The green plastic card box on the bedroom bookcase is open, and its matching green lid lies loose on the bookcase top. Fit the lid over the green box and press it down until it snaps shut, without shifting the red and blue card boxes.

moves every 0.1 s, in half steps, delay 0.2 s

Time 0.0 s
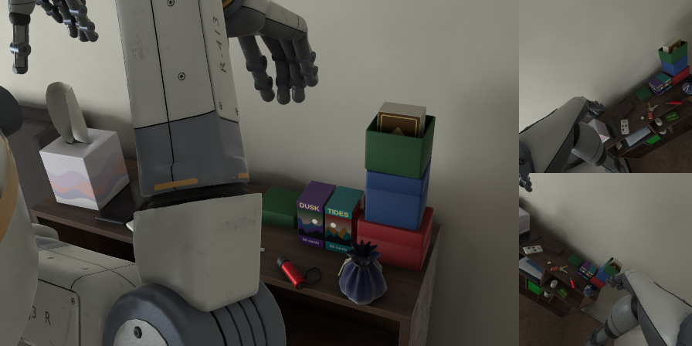C532 R489552360500600501544499590096t515488623i521606624m504606625r487607622l472604602e483558299 L428548410499600500457500410096t515512623i521394624m504394625r487393622l472396602e356514414

hold
R500508506e499502497
R498518516e498504495
R498532529499500497500e493502489
R497546539e490500486
R495560549499500497500e496506492
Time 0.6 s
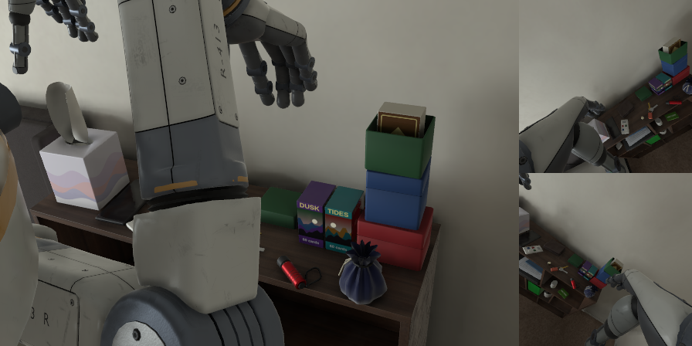C532 R489555363500600501544499590096t515488623i521606624m504606625r487607622l472604602e482559299 L428548410499600500457500410096t515512623i521394624m504394625r487393622l472396602e356514414

R496572558499500496500
R496576566499500496500
R497578569499500496500
R497576569499500496500
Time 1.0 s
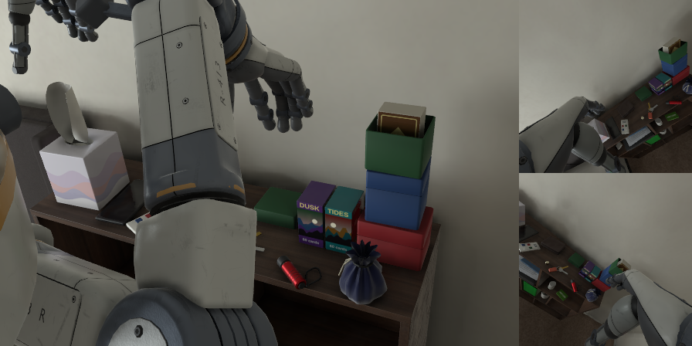C532 R488571376503600499544499590096t515488623i521606624m504606625r487607622l472604602e482560299 L428548409499600500457500410096t515512623i521394624m504394625r487393622l472396602e356514414

R497574573498500495500
R499572576
R500570578499502496500
R502568579499502496500
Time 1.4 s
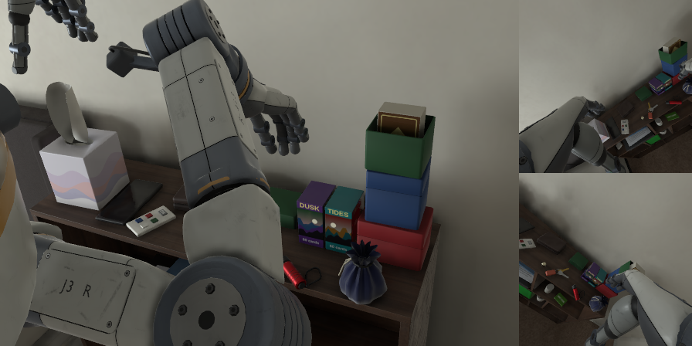C532 R488585389506600497543500590096t515488623i521606624m504606625r487607622l472604602e488564306 L428548409499600500457500410096t515512623i521394624m504394625r487393622l472396602e356514414

R501564581499500496500
R502562584498500495500
R505560587
R507556589499500496500
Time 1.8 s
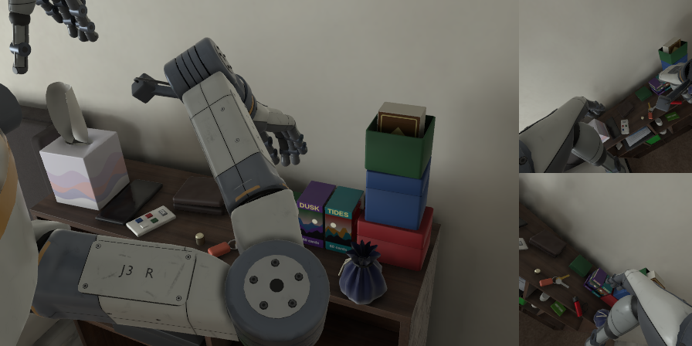C532 R489602409509600496544500590096t515488623i521606624m504606625r487607622l472604602e494581330 L428548409499600500457500410096t515512623i521394624m504394625r487393622l472396602e356514414

R507554589498500493500
R507550589
R508546592499502496500
R512546593499502496500
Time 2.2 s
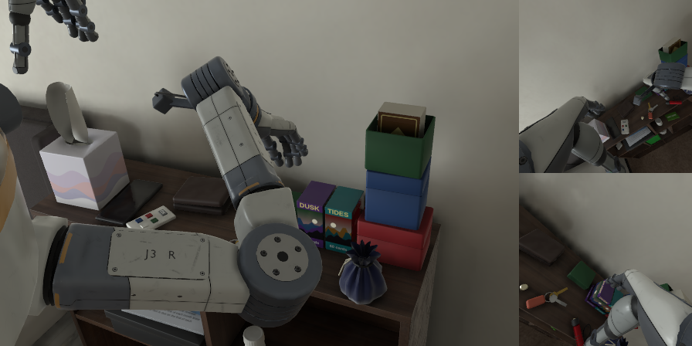C532 R490613428512599494544500590096t515488623i521606624m504606625r487607622l472604602e491590348 L428548410499600500457500410096t515512623i521394624m504394625r487393622l472396602e356514414

R512546593499500496500
R511540584499500496500
R509534571499500496500
R505524551
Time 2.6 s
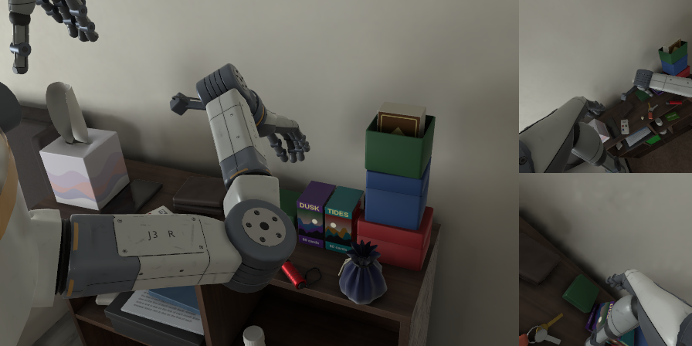C532 R492622446514599493544501590096t515488623i521606624m504606625r487607622l472604602e487593361 L429548410499600500457500410096t515512623i521394624m504394625r487393622l472396602e356514414

R505516534
R504510518
R503506510
R502502505
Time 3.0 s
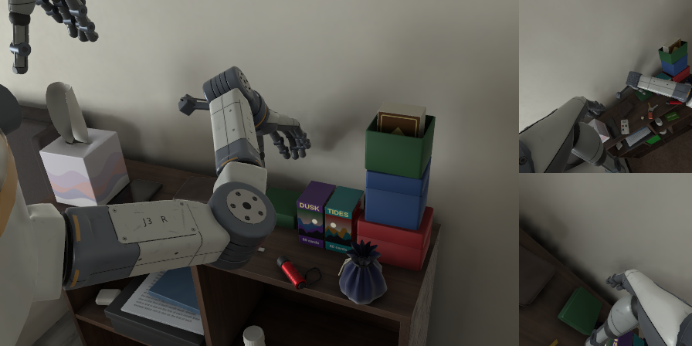C532 R494627456515599492544500590096t515488623i521606624m504606625r487607622l472604602e481594371 L428548410499600500457500410096t515512623i521394624m504394625r487393622l472396602e356514414

R501500503
hold
hold
R501512498
R502526494
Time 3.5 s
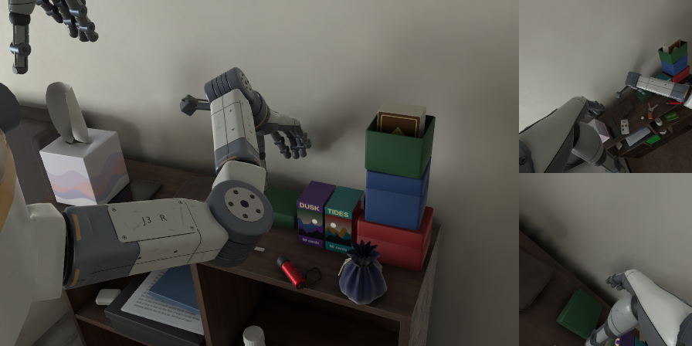C532 R494627457515599493544500590096t515488623i521606624m504606625r487607622l472604602e480594373 L428548410499600500457500410096t515512623i521394624m504394625r487393622l472396602e356514414

R505538493
R505546491
R503554492
R502556494t500501500r500498500l500499501e499516491
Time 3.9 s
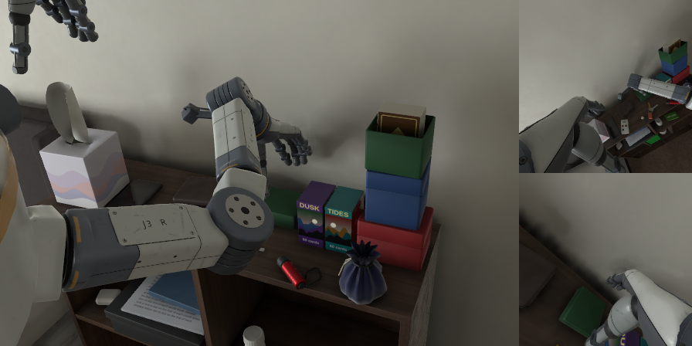C532 R494632456515599493544500590096t515488623i521606624m504606625r487607622l472604602e480596371 L428548410499600500457499410096t515512623i521394624m504394625r487393622l472396602e356514414

R501548498t500506502i500497501m500498500
R501538498t500503501m500496500r500497500l500498501
R498528499t500509502i500497501m500498500r500498500
R500518500t500499500m500498500
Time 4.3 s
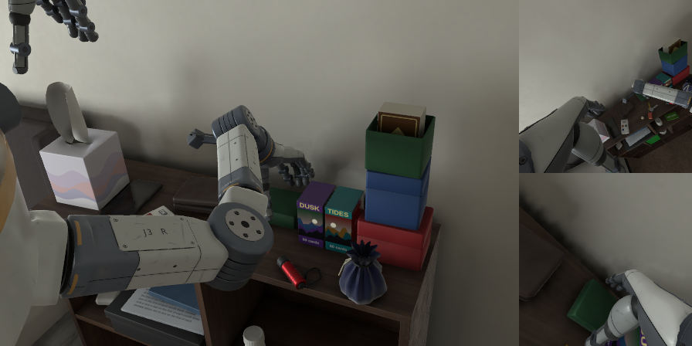C532 R495643455515599492544500590096t515490624i521605624m504606625r488605622l472603603e480600369 L428548410499600500457499410096t515512623i521394624m504394625r487393622l472396602e356514414

R500508500
Rt500496499
hold
Rt500512500i500489500m500488500r500488500l500494503
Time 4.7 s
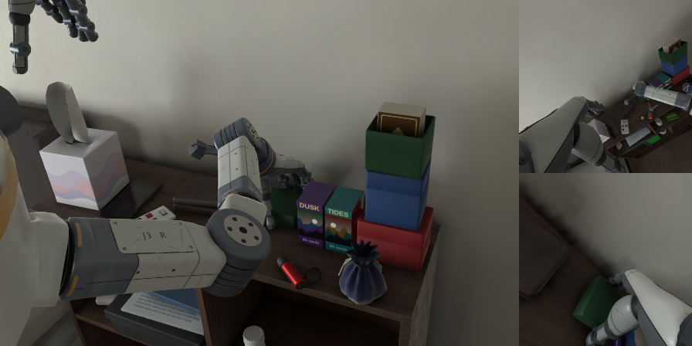C532 R495648455515599493544500590095t515493624i521602625m504603625r488603622l472602603e479601369 L428548410499600500457500410096t515512623i521394624m504394625r487393622l472396602e356514414

Rt500513500
Rt500511500i500491499m500488500r500489500
Rt500500499i500501500m500495500l501493503
Rt500510501i500497501m500498500r500499500l501493503
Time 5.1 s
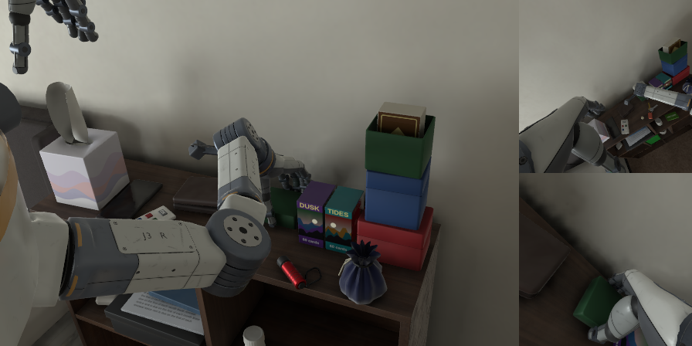C532 R495648455515599493544500590075t515501624i521592625m504592625r488592622l472596606e479601369 L428548410499600500457500410096t515512623i521394624m504394625r487393622l472396602e356514414

Rt501529499i500488501m500495500r500498500
Rt502546493i499478499m500490499r500496500
Rt502547490i499475498m500486498r500494500
Rt501547490m500485498r500493500l500499500
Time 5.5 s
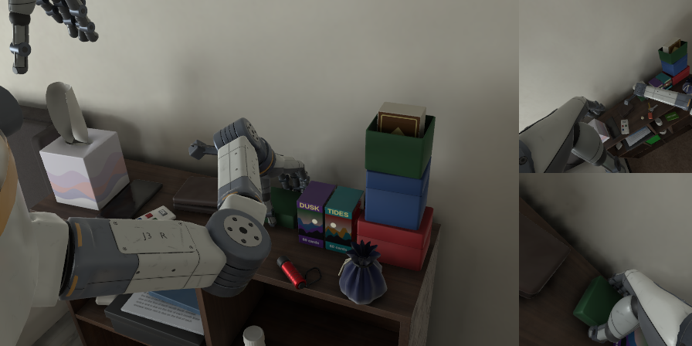C532 R495648455515599493544500590073t516504625i521592626m504592625r487592622l473590609e479601369 L428548410499600500457500410096t515512623i521394624m504394625r487393622l472396602e356514414

Rt501546490i500474498m501485498r501493500
Rt500544490l500497501
Rt500542492i500476499m501486499
Rt499540493i500478499m501487499
